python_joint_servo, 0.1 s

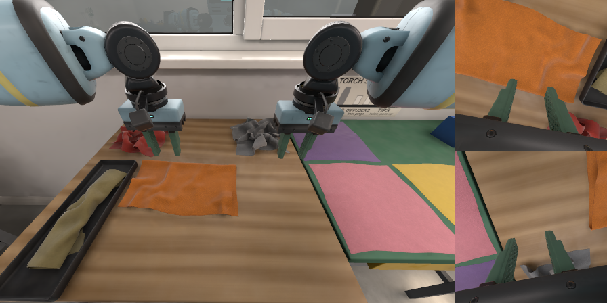R joints 150 35 -100 100 109 -90 64, 524 -154 895, 0 0 -100, 1 100 1, 40. L joints 150 32 -100 97 109 -91 62, 535 149 894, 0 1 -100, 1 100 1, 40. Torso joints 243. Base. Head 0 42. Camera 247 0 1149, 74 0 -67, 0 -100 0
right.servo_j([2.620, 0.607, -1.738, 1.740, 1.907, -1.577, 1.121])
right.gripper.move(0.040)
left.servo_j([2.619, 0.566, -1.752, 1.685, 1.907, -1.583, 1.082])
left.gripper.move(0.040)
torso.move(0.243)
base.move(0.000, 0.000, 0.000)
head.move(-0.002, 0.733)

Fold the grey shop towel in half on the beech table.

right.servo_j([2.619, 0.606, -1.738, 1.739, 1.907, -1.577, 1.120])
left.servo_j([2.619, 0.565, -1.753, 1.684, 1.907, -1.583, 1.081])
base.move(0.003, -0.008, 0.001)
